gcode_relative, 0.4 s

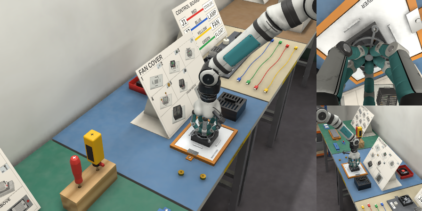R 522 330 52, 1 0 -100, 92 40 0, 16, tips 0 -17 146, 16 -6 145, 9 12 145, -9 12 145, -16 -5 145. Base. Camera -206 1064 922, 66 -46 -59, -58 -81 -1

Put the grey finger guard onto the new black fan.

G91 G1 X-0.3 Y0.4 Z11.8 A-0.1 B0.1 C6.5 S32.4
M100 (thumb) 0.0 -3.4 -0.2
M100 (index) 3.3 -0.8 0.5
M100 (middle) 3.3 4.4 0.7
M100 (ring) -3.1 4.2 0.7
M100 (little) -3.2 -0.4 0.4
